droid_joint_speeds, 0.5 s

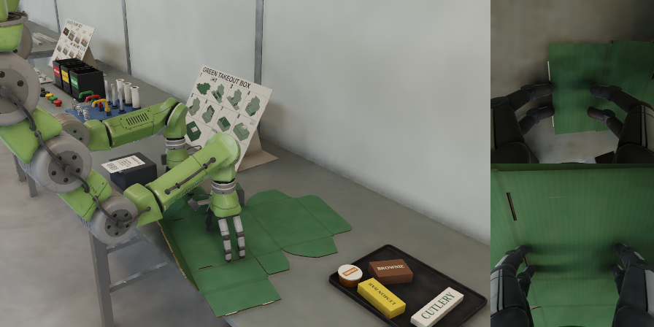R joints -19 26 -8 89 130 134 59, 518 -44 814, 1 1 -100, 0 100 1, 126, tips 19 -74 145, 18 72 146, -18 71 147, -18 -71 147. L joints 13 -13 59 50 148 121 -143, 484 249 804, 0 -16 -99, 0 -99 16, 49, tips 18 31 130, 18 -34 131, -18 -34 131, -18 31 131. Torso joints 725. Base. Camera 151 -1024 1522, 36 83 -42, 92 -39 1

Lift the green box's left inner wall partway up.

[0.00, 0.00, 0.00, 0.00, 0.00, 0.00, 0.00, 0.09, 0.000, 0.000, 0.000, 0.000, 0.000, 0.000, 0.000, 0.000, 0.000, 0.000, 0.000, 0.000, 0.17, 0.03, 0.13, -0.07, 0.16, 0.34, -0.27, 0.72, 0.000, 0.000, 0.000, 0.000, 0.005, -0.003, 0.000, 0.003, 0.000, 0.000, 0.000, 0.000, 0.000, 0.000, 0.000, 0.000]
